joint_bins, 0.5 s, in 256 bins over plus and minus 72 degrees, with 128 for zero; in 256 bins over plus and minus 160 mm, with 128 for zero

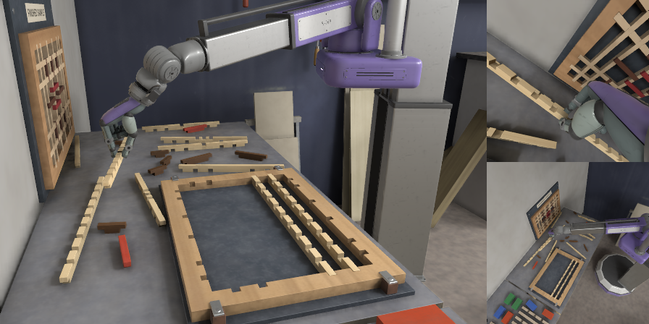R joints -46 81 270 -26 -53 46, 675 566 885, 0 0 -100, 98 18 0, 0, tips 15 38 122, 16 61 122, 7 33 74, -8 29 67, -17 31 59. Torso joints 700. Base. Camera 336 1490 1202, 5 -94 -34, -100 -5 0

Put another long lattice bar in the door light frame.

128 128 128 128 128 128 0 128 128 128 128 128 128 128 128 128 128 128 128 128 128 128 128 113 200 128
